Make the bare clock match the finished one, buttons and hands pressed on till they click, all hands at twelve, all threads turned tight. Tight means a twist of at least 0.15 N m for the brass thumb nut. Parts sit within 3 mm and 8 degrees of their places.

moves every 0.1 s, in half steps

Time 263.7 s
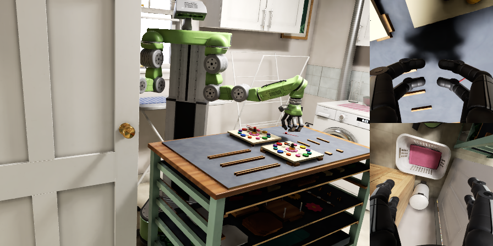C516 R393610643500600500572500431126t518426647i518574647m482574647r482426647e433575704 L649616649500600499482501598020t518518630i518482631m482482631r482518631e584575686

L517520603502596501500e494524542
L517522603500588500500e494524540
L513522591500568500500e493520533
Re500500500 L510522569503546499500e493518525
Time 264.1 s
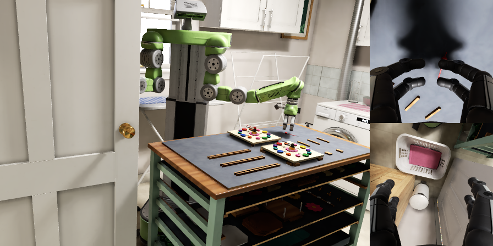C516 R393611643500600500572500431126t518426647i518574647m482574647r482426647e433575704 L652621669500600499542501591020t518518630i518482631m482482631r482518631e583580695

L505512540503524499500e498508512
Le499504504
hold
hold
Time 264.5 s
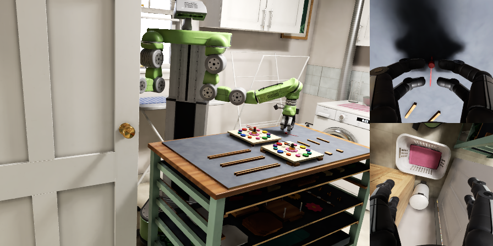C516 R393610643500600500573500431126t518426647i518574647m482574647r482426647e433575703 L653622674500600500551500586020t518518630i518482631m482482631r482518631e582581696

hold
L499510502500502500500
L501522503500504500500
L501528503500504500500
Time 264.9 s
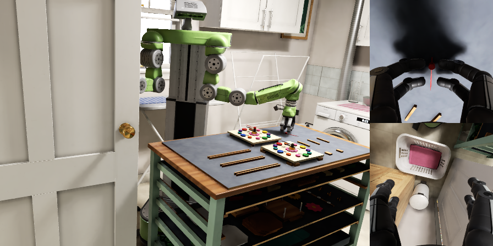C516 R393610643500600500573500431126t518426647i518574647m482574647r482426647e433575703 L653625674500600500552500585020t518518630i518482631m482482631r482518631e582583696

L501524503
L499518502
L499512502
hold
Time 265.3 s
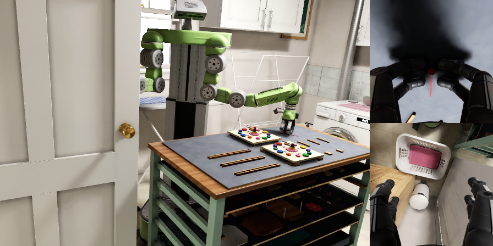C516 R393610643500600500573500431126t518426647i518574647m482574647r482426647e433575703 L653629674500600500553500585020t518518630i518482631m482482631r482518631e582585696

hold
hold
Lt500496500i500503500m500503500r500497500
L499502502t500494500i500505500m500505500r500495500
Lr500495500
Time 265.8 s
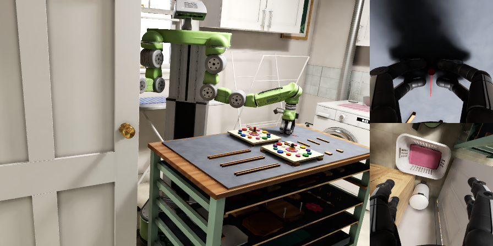C516 R393611643500600500573500431126t518426647i518574647m482574647r482426647e433575703 L653629674500600500553500585015t518515630i518484630m482484630r482516631e582585696

Lt500496500i500505500m500505500r500495500
Lt500497500i500505500m500505500r500495500
Lm500505500r500495500
Lt500497500i500504500m500505500r500495500
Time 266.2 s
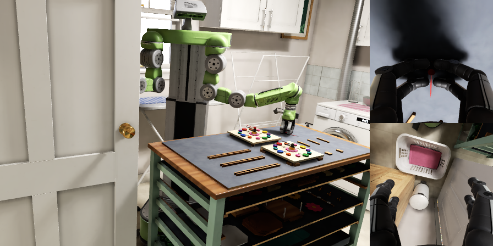C516 R393611643500600500573500431126t518426647i518574647m482574647r482426647e433575703 L653629674500600500553500585005t518510630i518490630m482490630r482510630e582585696

Lt500497500i500504500m500505500r500495500
Lt500496500i500504500m500505500r500495500
Lt500496500i500504500
Lt500498500i500501500m500501500r500499500
